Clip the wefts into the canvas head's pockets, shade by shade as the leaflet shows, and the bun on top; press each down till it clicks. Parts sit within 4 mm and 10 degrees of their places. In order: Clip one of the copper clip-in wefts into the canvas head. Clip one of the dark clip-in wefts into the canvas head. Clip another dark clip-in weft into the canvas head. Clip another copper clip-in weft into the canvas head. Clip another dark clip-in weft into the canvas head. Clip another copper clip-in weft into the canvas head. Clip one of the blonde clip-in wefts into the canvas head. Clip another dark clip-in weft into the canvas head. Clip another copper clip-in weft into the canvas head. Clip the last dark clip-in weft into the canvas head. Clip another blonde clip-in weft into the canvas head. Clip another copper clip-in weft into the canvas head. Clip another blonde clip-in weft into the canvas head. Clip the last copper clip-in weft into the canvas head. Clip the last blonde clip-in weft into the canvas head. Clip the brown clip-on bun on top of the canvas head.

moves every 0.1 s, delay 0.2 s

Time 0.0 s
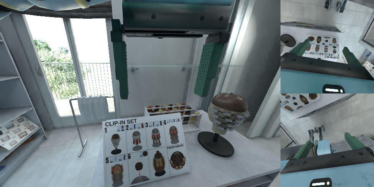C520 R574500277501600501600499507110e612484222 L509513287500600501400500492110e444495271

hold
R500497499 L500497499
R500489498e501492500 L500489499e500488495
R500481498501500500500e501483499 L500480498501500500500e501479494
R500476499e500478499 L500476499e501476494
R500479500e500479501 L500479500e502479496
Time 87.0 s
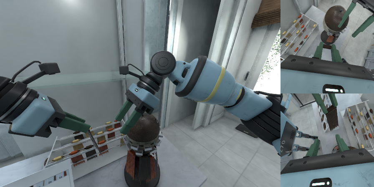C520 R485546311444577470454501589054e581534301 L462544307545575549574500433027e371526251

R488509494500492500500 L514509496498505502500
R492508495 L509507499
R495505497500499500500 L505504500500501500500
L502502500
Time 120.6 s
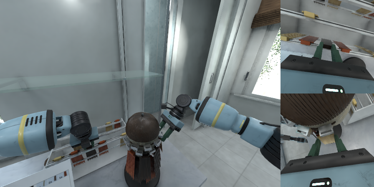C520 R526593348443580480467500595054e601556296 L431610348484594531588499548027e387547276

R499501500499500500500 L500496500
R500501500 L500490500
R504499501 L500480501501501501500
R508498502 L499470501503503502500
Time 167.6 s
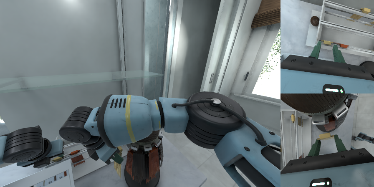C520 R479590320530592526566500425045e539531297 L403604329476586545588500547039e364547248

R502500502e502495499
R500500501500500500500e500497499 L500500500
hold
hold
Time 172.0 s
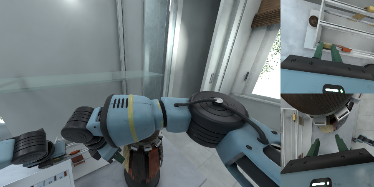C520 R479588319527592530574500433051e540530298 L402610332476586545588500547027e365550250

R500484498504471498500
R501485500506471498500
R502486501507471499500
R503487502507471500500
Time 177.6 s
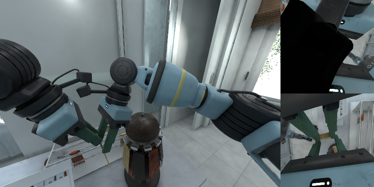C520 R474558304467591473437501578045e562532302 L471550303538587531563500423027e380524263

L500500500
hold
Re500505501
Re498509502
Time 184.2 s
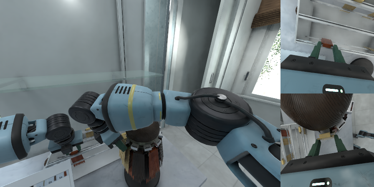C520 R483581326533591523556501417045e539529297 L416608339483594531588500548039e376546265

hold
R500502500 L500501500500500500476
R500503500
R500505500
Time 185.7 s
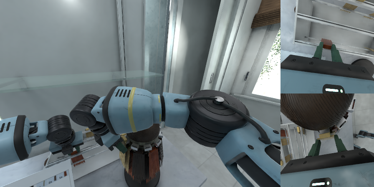C520 R483584326533591523556501417045e539530297 L416610340483594531588500548027e376546266

hold
R498500499
R494499496500499500500
R490497492500497500500
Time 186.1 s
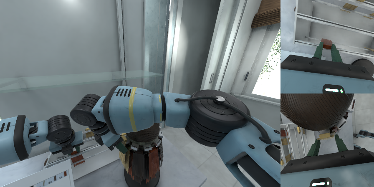C520 R482583326533592523556501417049e539530297 L416610340483594531588500548027e376546266

R486494488500493500500
R486491486499488501500
R489489487499482501500
R494488490501477500506
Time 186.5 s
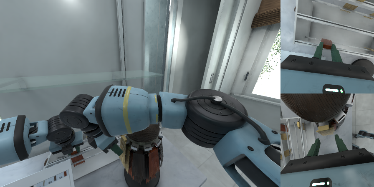C520 R478582322531592525562501421049e537529296 L416610340483594531588500548027e376546266

R499488494502474498500
R503488496503472498500e517487501
R505489499505471498500e523485501
R506489500506471498500
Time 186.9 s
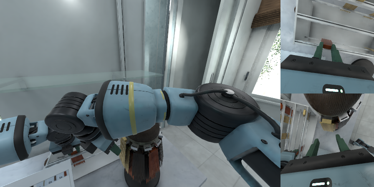C520 R476576318521591536585501448055e540526296 L416610340484594531588500548027e376546266

R506490501507472498500
R505492502508472498500
R505492502509472500500
R505492502509472501500 L500498500
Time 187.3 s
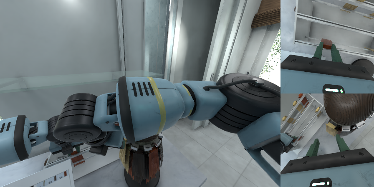C520 R478572318504586551599502489055e550521297 L416610340483594531588500548027e376547266

R504493502509472502500e535500501 L500493500
R502494502509473502500e536503501 L500484501501501500500
R501493501509473503500e537507501 L500473502502502501500
R500493501507472504500e539511500 L503463502505504503500
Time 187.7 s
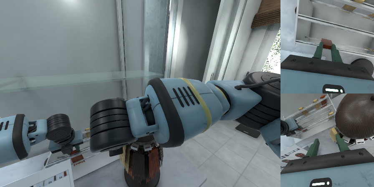C520 R480568319476577560593501536055e569521298 L416607340484594531588500547027e376545265

R499493500506472505500e538514499 L507457501508508504500
R497492499505473504500 L512454498510511504500
R495490498503474503500 L518454492510513504500
R495491498501477501500 L524460485507515503500
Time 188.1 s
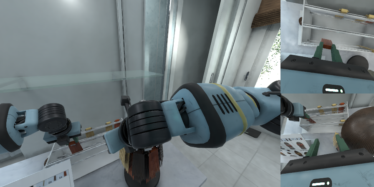C520 R480565319451569553574501567055e581525298 L418591340483590541592500539027e375541263

R496490499499480499500 L531463479503518501500
R496489499499484498500 L534466476499519500500e501484495
R497489498499486498500 L533470475497518499500e503484497
R498489498498487496500 L532471476496518499500e503485498
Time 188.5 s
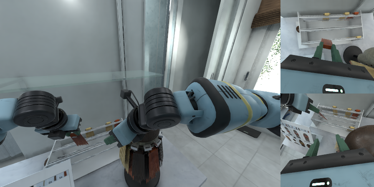C520 R478561318436569535548501587055e589529297 L430574333491585552599500516027e373535259

R500489499498487495500 L529472477496519500500e503486498
R500487498498486495500 L526473477497520500500
R501486498498484494500 L523475479498519500500
R502482497499482492500 L521475480499519500500
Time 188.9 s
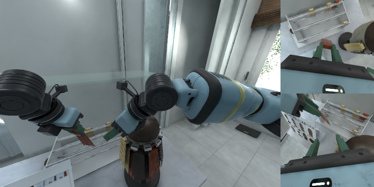C520 R477555317435574518527501596055e588529298 L444560321507588548599500484027e375527258

R503481497500480491500 L519478481500519499500
R504480496500477491500e479491502 L518480481500519499500
R505481495500474491500e478491501 L518481482500519499500
R505483494501473492500 L519484483500519499500
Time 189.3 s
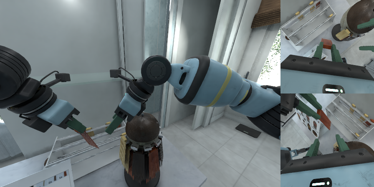C520 R479548316441581501502500600055e583528299 L452551314519588544592500460027e375525257

R504489494502473494500 L521489485500518499500e505495503
R502495493502474496500 L522493487500516500500
R499502492501477497500 L522499489499514501500
R497508492501482499500 L520505493499512501500
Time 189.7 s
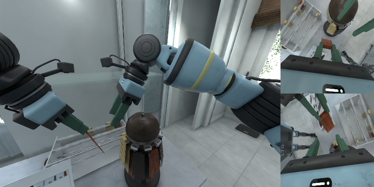C520 R481542313454587481462500593055e573525299 L461545307531587538577500436027e377523258

R495513492500486500500 L518509496499510500500
R494514492500490500500 L516510498499507500500
R495511494500494500500 L510509500499504500500
R497507496 L505506501
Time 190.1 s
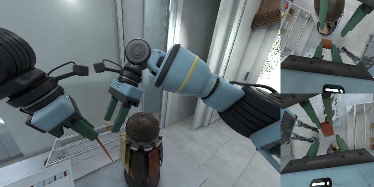C520 R479546310461587470439501580055e566528301 L469547304536588531565500424027e380522262

hold
R500501500
hold
L500500500
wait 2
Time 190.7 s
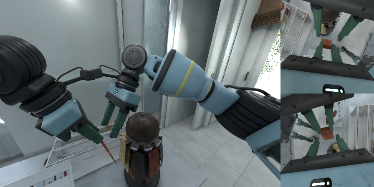C520 R478548308462587469437500578055e565530301 L471549304536588530564500423027e382523265

R498506498
R496512496499501500500e502504501
R495515496e502504501
R495514496
R495512496
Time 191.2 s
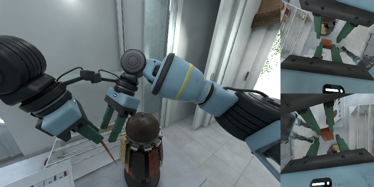C520 R477552307462587469437501578055e565532302 L472549304536588530564500423027e382523265

R496509496
R497506497
R498505498
R499503499
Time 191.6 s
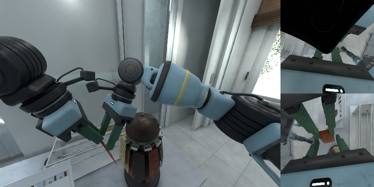C520 R475557306462587469438501578055e565534302 L471549304536588530564500423027e382523265

hold
hold
R500500500500500500479
hold
hold
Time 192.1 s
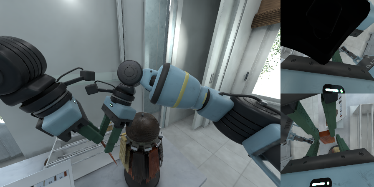C520 R474558305462587469438501578055e565535303 L471549304536588530564500423027e382523265

hold
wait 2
L500500500500500500514
L500500500500500500512
hold
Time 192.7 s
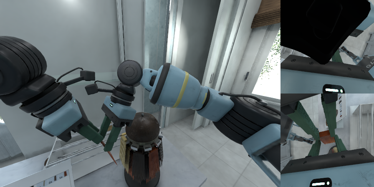C520 R474558305462587469438501578045e565535303 L471549304536588530564500423027e382523265

hold
R502501502 L499498499
R506504505 L497493498
R511508507499504501500 L493489498501498500500
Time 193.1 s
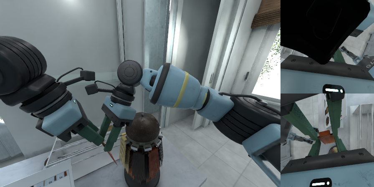C520 R474558305462587469438501578045e565535303 L471549304536588530564500423039e382523265

R514512507499509502500 L487487500501496499500
R513514504498515503500 L482489505501492499500e490496486
R509514501498520503500 L477493511502489498500
R506513498499524503500e531501495 L473501517502486498500
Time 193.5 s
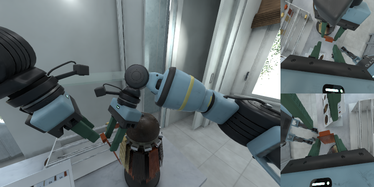C520 R479561308459586471443501582045e571537303 L468545303536588531566500425039e380523262

R503512497499527503500 L471511523502484498500
R501510497499529502500 L472520528503482499500
R499509497499529501500 L474528532503482499500
R499509498500528501500 L477533534502483499500
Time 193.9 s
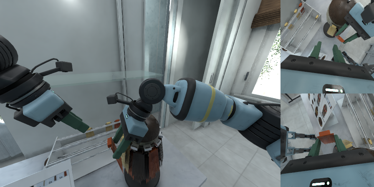C520 R481567308447584486475501597045e584539301 L457545311532586541580499439039e375525257

R499509500500528501500e505484495 L479536534502484499500
R500508501500528501500e501481495 L480537534503484500500
R500508502500526501500 L480537534503484500500e501513507
R501508502500525501500 L480535535503483500500e503511509
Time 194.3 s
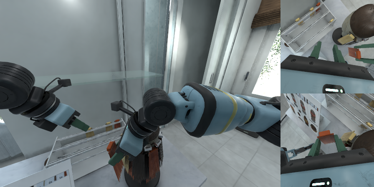C520 R481571307444582509518501598045e588533299 L447559325521584550592499462039e372532257

R502508503501523500500 L480532535503482500500e505510511
R503509504501522500500 L480529534502482500500e507510513
R503509505500522501500 L480524533501482500500e510508515
R503508505500521501500 L479521533500482500500e513506517
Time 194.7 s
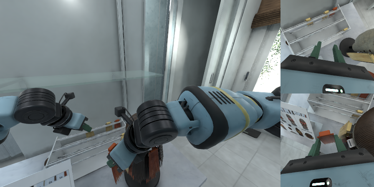C520 R481574308451582530553501585045e585527298 L437574340508582557599500487039e374537261

R504509503500520500500 L480518532500482500500e515504518
R504508502501521500500 L480517532499482500500
R505508501500522500500 L480517533498482500500
R505508499500522499500 L480520533497483500500
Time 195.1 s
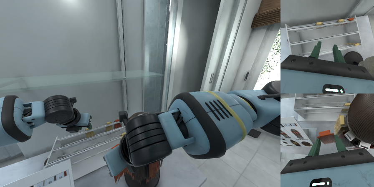C520 R483578310462581544577501564045e579525298 L428584354492582557599500514039e379540268

R504506497499524499500 L481522533496484499500
R504504495499526499500 L483523530497487499500
R504502493499528500500e469493497 L486523526498491499500
R505501494500528500500e471491495 L490521520499495499500
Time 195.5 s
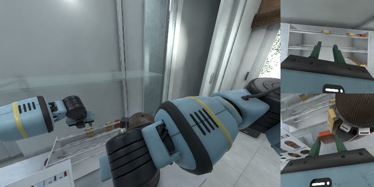C520 R485582309479582554594501535045e569523299 L419593369480585549592500538039e389544277

R507499496501527500500 L493518514500497499500
R509498500501525500500 L496513510500499500500
R510499504501522500500 L498509506
R511500509502518499500 L499505503500500500500
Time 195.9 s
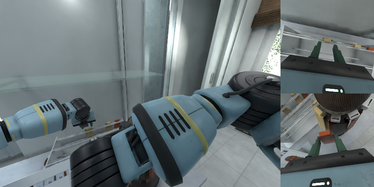C520 R487582307503582558600501494045e557520297 L414601377476586545588500547039e396549283

R510499513502513499500
R509499513501509499500
R507500511500505500500
R504500507500502500500
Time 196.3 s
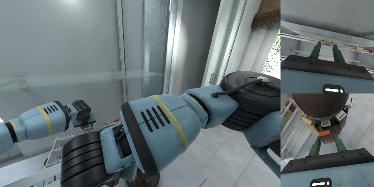C520 R491581310519580556594501467045e553520297 L413604379476586545588500547039e398550284

hold
hold
hold
hold
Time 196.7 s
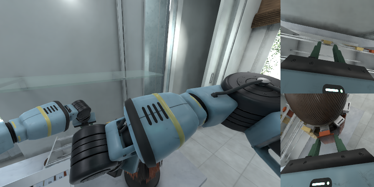C520 R493581314522580555593501462045e555521297 L413604379476586545588500547039e397550284

hold
L500501501
R500500501 L499503502
R501500503 L499504503
R502501505 L499504503
R502500505 L499504503
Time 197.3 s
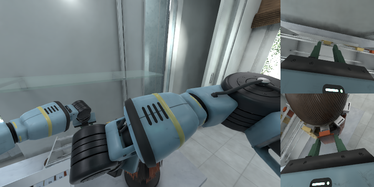C520 R493581314522580555593501462045e555520297 L413605380476586545588500547039e398551284

R502500505 L498505502
R501500504 L498505502
R501500502 L499505502
R501500501 L499504502
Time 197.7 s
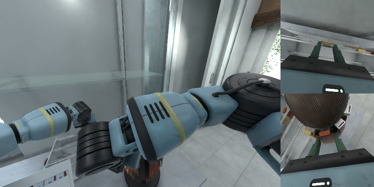C520 R494581316522580555593501462045e556521298 L412607381476586545588500547039e399552285

R501501501 L499505502
R500502500 L499505503
R499503500 L499505503
R499503500 L499503502
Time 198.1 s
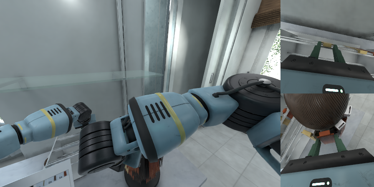C520 R495582317522580555593501462045e556521298 L412609382476586545588500547039e400553285

R500502500
R500503500 L500500500500500500476
R500504500e498498499
R500505500
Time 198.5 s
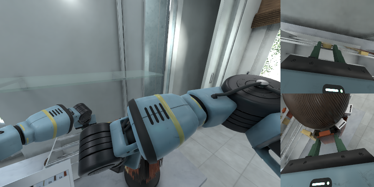C520 R494583317522580555593501462045e556522298 L412610383476586545588500547039e401554286

R500504500
R500500500 L500500500
hold
hold
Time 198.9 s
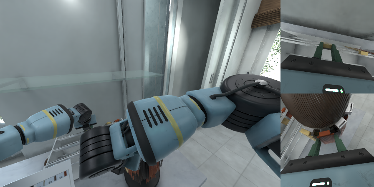C520 R494584317522580556593501462045e555522298 L412610383476586545588500547027e401554286

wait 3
R500499500500500500514
R500499500500500500504
hold
R498500497
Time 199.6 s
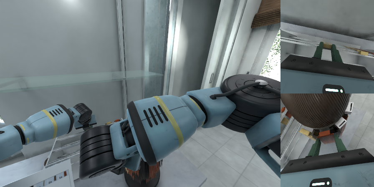C520 R494584317522580555593501462051e556522298 L412610383476586545588500547027e401554286

R496499492500499500500
R492497487500497500500
R488495483499493500500
R485494483498487501500 L500497500
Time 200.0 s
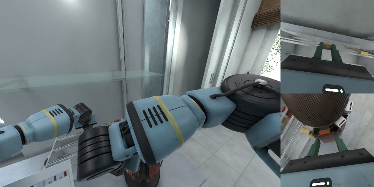C520 R494584315522580556593501463049e555521298 L412610383476586545588500547027e401554286

R483493488497482501505 L500492500
R482493495498478500500 L500483500501500501500
R482494502499474500500e511499501 L499474501503501502500
R484495507501472501500e517501502 L498468499506503503500
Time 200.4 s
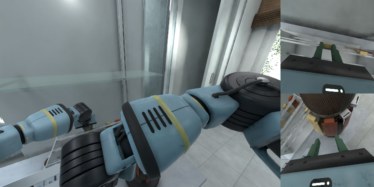C520 R486580308509582557599501484054e554520297 L412608382476586545588500547027e400552285

R486494509503472501500e521503503 L497463495510505504500
R487494508504472501500e521505503 L497463489513506505500
R486492506505472502500e523504502 L499463482514507506500
R487491502505472503500e523504501 L502468475513509505500
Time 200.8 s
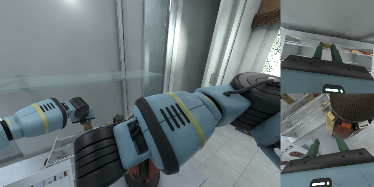C520 R480578311484580557597501525054e562521298 L411593381474579556590500543027e391546279

R487489498504472503500 L505473468511511504500
R486487495503472503500 L509477461508513503500
R486485492503472503500 L512482455505514502500
R487483491502473502500 L514484453503514500500
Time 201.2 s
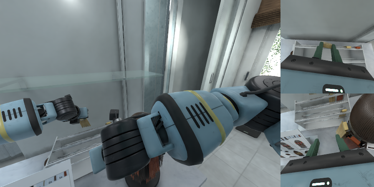C520 R475574312461576552581501559054e570523299 L412581371477566571595500531027e380543270

R488483490501473502500 L515485452501515499500
R489483490500475501500e511502499 L515484452498516500500e479495465
R490482490500476500500 L515481452496516500500e484493466
R491481491500477500500 L516477453494517500500
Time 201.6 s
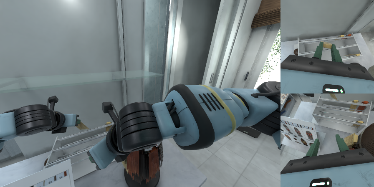C520 R469567308441573534550501586054e578526299 L418573351492561579599500510027e368542254

R492481491500477499500 L515474455493517500500
R493480492500477498500 L514472457493516501500
R493480493500477498500 L513471458493515501500
R493479495500476498500 L513468458492515501500
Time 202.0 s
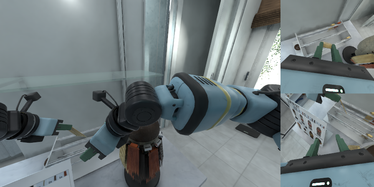C520 R465558303433574509513500599054e577528300 L425562328512567573599500483027e361539237

R494478496500475497500 L513468458492515502500
R494479497501474497500 L515469458491515503500
R494481496501474498500e471497500 L517472457491515504500
R493485495501475498500e468497498 L519479460491515504500e505491510
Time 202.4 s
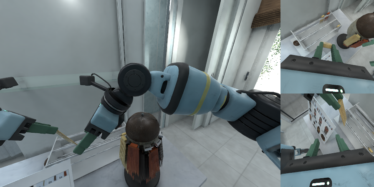C520 R463550301436576487482501598054e570531302 L430550312523574564594500465027e360537233

R491488494501475499500e466498497 L520486465491515504500
R489496492501478499500e466502497 L518496473492513504500
R489501490501482500500e472504497 L517501479493511504500
R489506489500485500500e478504496 L516506484494509503500
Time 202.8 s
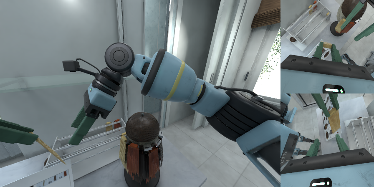C520 R459542299449578463442501581054e553531301 L439541293531583546583500444027e362531236

R489511489499489500500 L514511490495507503500
R490510490500493500500 L510510495497505502500
R494508493 L507507498
R497505497 L504505500500501500500
